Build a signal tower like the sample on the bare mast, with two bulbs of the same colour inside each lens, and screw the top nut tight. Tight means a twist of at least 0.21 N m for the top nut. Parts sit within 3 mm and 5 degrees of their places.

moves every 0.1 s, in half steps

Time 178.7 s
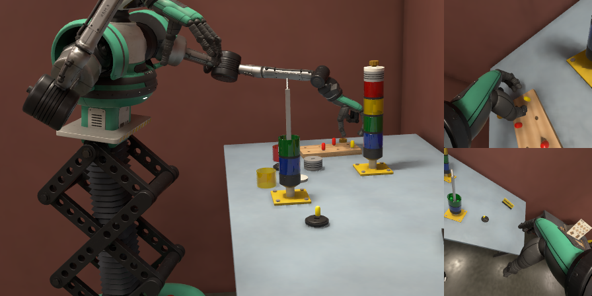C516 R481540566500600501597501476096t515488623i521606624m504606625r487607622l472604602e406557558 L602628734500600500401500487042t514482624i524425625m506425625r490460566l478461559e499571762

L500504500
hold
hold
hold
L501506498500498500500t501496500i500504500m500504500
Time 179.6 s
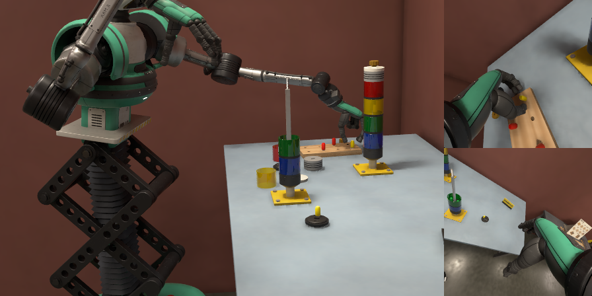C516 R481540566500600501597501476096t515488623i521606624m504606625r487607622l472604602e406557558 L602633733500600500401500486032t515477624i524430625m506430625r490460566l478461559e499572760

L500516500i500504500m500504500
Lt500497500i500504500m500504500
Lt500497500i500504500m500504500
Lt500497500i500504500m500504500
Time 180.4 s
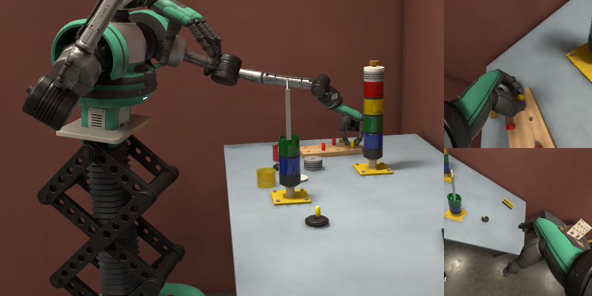C516 R480540566500600501597501476096t515488623i521606624m504606625r487607622l472604602e406557558 L602635733500600500401500486016t515471624i524440625m506440625r490460566l478461559e499573759

Li500504500m500504500
Lt500496500i500505500m500504500
Lt500496500i500505500m500504500
Li500505500m500504500
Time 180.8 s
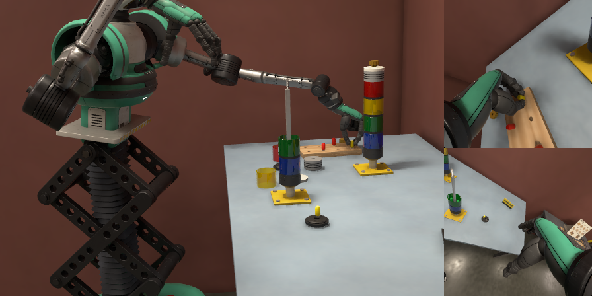C516 R480540566500600501597501476096t515488623i521606624m504606625r487607622l472604602e406557558 L602634733500600500401500486007t515467624i524445626m506444625r490460566l478461559e499573760

Lt499501500i500505500m500505500
Lt500497499i499501499m500501499
L500496500t500492497i498502498m500502498r500499498l501500498
L500486500t501489497r500500497
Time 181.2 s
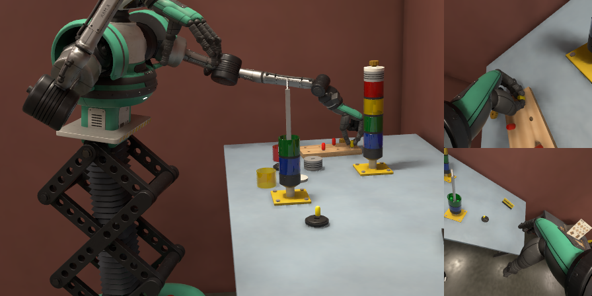C516 R481540566500600501597501476096t515488623i521606624m504606625r487607622l472604602e406557558 L602634733500600500401500486006t515466624i523446625m506445625r490460565l479461558e499573760

L498458499i499503499m500503499l501499497
L495426493r500500497
L489402486t501493498i499505498m500504498r500500497l501499498
L481396472i499505498l500500498
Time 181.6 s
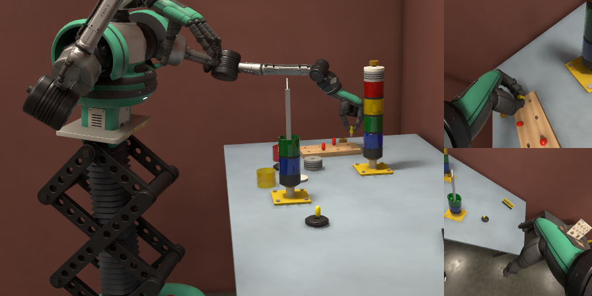C516 R481540566500600501597501477096t515488623i521606624m504606625r487607622l472604602e406557558 L601619731500600500401500486005t515465624i524446625m506445625r490460561l479460555e498570764

L476398466r500500497l500500498e505470519
L473402460e507468513
L471400459i499504499r500499497l500499498
L471400459
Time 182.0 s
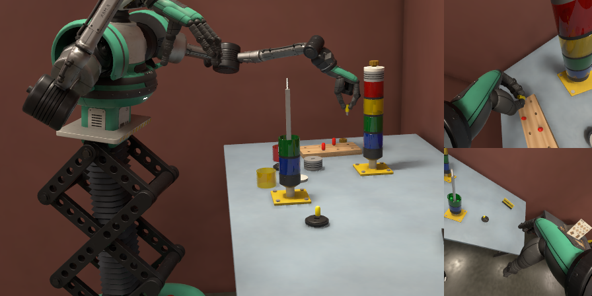C516 R481540566500600501597501476096t515488623i521606624m504606625r487607622l472604602e406557558 L595599723501600500401501486005t516465624i524446625m507445625r490459558l479459553e499564767

L471400459
L473402457r500499498l500499498
L476410463
L480424468
